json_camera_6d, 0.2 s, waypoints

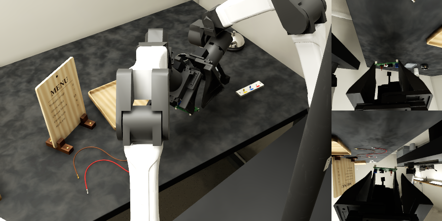R 76 -30 1184, -54 81 -21, 72 32 -62, 75. L 46 -7 1168, 52 31 80, -73 -32 60, 59. Camera 903, -4 -73 -68
{"right": {"position": [0.076, -0.030, 1.184], "rotation": [0.435, 0.488, 0.757, 0.717, 0.320, -0.619], "gripper": 0.075}, "left": {"position": [0.046, -0.007, 1.168], "rotation": [-0.439, 0.897, -0.059, -0.733, -0.319, 0.601], "gripper": 0.059}}

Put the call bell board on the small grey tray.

{"right": {"position": [0.074, -0.024, 1.191], "rotation": [0.441, 0.478, 0.760, 0.718, 0.319, -0.618], "gripper": 0.075}, "left": {"position": [0.046, -0.007, 1.168], "rotation": [-0.439, 0.897, -0.058, -0.733, -0.320, 0.601], "gripper": 0.049}}
